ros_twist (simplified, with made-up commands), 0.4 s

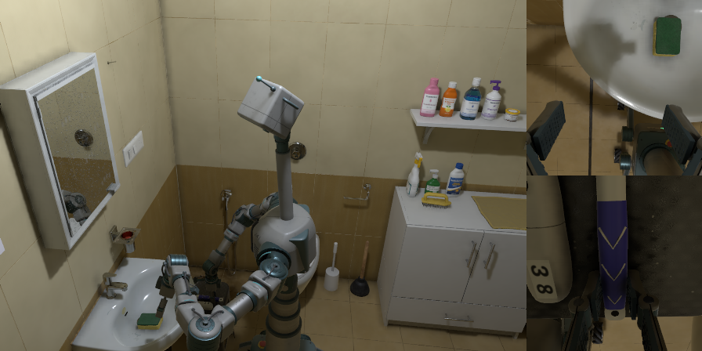R 400 -265 458, -1 -2 -100, 6 -100 1, 24. L 437 268 957, 32 1 -95, 2 -100 -1, 96. Base. Camera -68 1339 2162, 11 -86 -50, -99 -13 1

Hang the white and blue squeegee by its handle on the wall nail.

right_twist: {linear: {x: -0.025, y: -0.010, z: 0.052}, angular: {x: 0.00, y: 0.00, z: 0.00}}
right_gripper: {position: 0.000}
left_twist: {linear: {x: 0.000, y: 0.000, z: 0.000}, angular: {x: 0.00, y: 0.00, z: 0.00}}
left_gripper: {position: 0.096}
cmd_vel: {linear: {x: 0.000, y: 0.000}, angular: {z: 0.000}}
